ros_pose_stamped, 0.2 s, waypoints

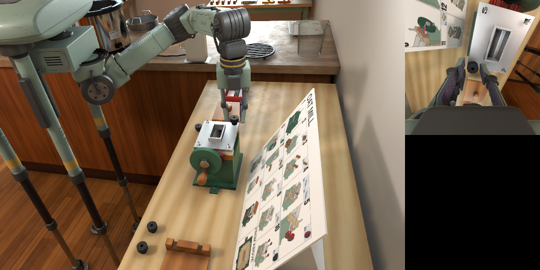R 711 -188 171, 0 0 -100, -100 -8 0, 31. Base. Camera 750 -908 645, -15 79 -60, 99 12 -9
pose: {position: {x: 0.7110, y: -0.1877, z: 0.1713}, orientation: {x: 0.736, y: -0.677, z: -0.001, w: 0.001}}
gripper: {position: 0.0309}
base: {forward: 0.0000, left: 0.0000, turn_left: 0.000}

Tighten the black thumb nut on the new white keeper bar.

pose: {position: {x: 0.7110, y: -0.1877, z: 0.1713}, orientation: {x: 0.882, y: -0.471, z: 0.000, w: 0.001}}
